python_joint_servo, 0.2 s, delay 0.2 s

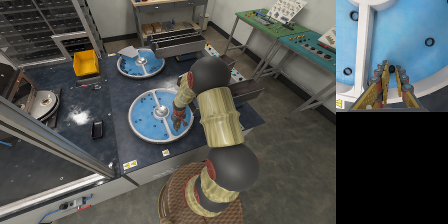R joints 8 9 46 101 0 24 -20, 478 -61 22, 0 0 -100, 21 -98 0, 13. Torso joints 260. Base. Camera 46 166 899, 55 -19 -81, -33 -94 0
arm.servo_j([0.137, 0.165, 0.799, 1.763, -0.003, 0.415, -0.345])
arm.gripper.move(0.013)
torso.move(0.260)
base.move(0.000, 0.000, 0.000)

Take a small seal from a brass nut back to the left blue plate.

arm.servo_j([0.137, 0.166, 0.799, 1.763, -0.004, 0.413, -0.345])
arm.gripper.move(0.022)
